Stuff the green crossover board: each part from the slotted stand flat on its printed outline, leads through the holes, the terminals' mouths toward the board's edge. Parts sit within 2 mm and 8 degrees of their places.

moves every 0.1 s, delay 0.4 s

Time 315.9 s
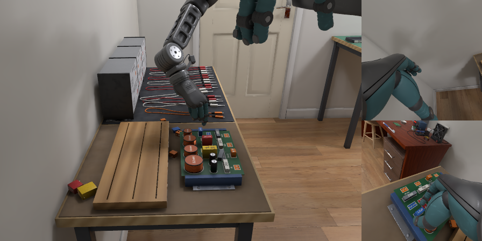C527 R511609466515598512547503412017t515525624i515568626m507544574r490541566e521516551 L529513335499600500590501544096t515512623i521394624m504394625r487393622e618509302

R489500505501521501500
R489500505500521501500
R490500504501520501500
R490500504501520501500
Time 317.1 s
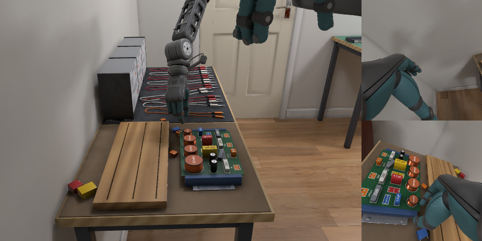C527 R498609471517599501463507407017t515525624i515568626m507544574r490541566e525504558 L529513335499600500590501544096t515512623i521394624m504394625r487393622e618509302

R498525500
R499516501
R500508501
hold
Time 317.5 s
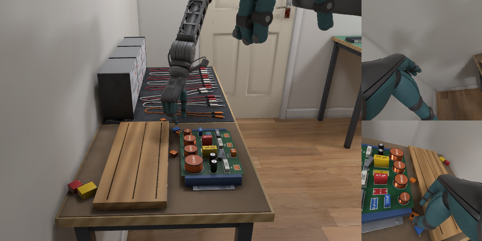C527 R495614472516599498443507418017t515525624i515568626m507544574r490541566e527509558 L529513335499600500590501544096t515512623i521394624m504394625r487393622e618509302

hold
hold
R500504500500500501500
R500508500
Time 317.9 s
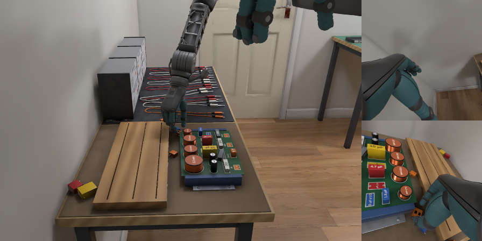C527 R495620472516599498442508419017t515525624i515568626m507544574r490541566e527512557 L529513335499600500590501544096t515512623i521394624m504394625r487393622e618509302

R501510500500500501500
R500508500500500501500
hold
hold
